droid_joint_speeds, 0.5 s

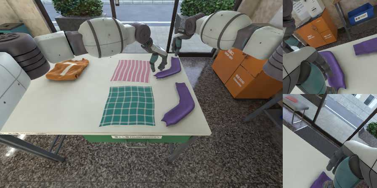R joints 123 32 -94 55 79 -51 23, 1046 -259 868, -1 1 -100, 100 10 -1, 30, tips 21 33 153, 30 83 155, 6 83 155. L joints 121 23 -91 81 92 -51 -8, 837 -101 864, -1 1 -100, -43 90 1, 29, tips 21 -33 153, 30 -83 155, 6 -83 155. Torso joints 328. Base. Head 0 48. Camera 245 0 1276, 67 0 -74, 0 -100 0

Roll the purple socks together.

[-0.05, -0.04, -0.01, -0.06, -0.06, 0.04, 0.08, 0.75, 0.000, 0.000, 0.000, 0.000, 0.000, 0.000, 0.000, 0.000, 0.000, -0.06, -0.05, 0.00, -0.06, 0.01, 0.03, -0.09, 0.75, 0.000, 0.000, 0.000, 0.000, 0.000, 0.000, 0.000, 0.000, 0.000, -0.001, 0.000, 0.000, 0.000, 0.00, 0.00]
